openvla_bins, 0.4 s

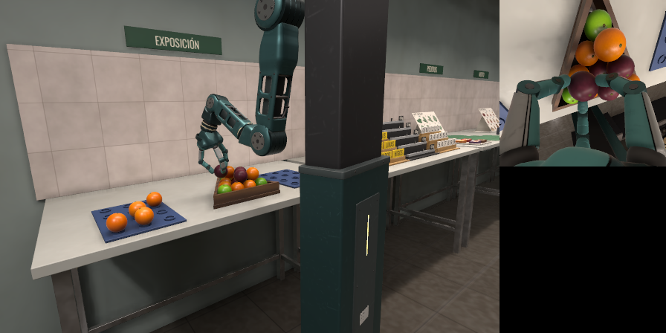R -116 6 1063, 29 90 33, 96 -25 -14, 45, tips 0 -31 152, 27 16 152, -27 15 152. Base. Camera 323, -4 -98 -19

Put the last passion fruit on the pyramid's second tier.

146 137 145 128 128 127 53 128 128 128 128 128 128 128 128 128 128 128 128
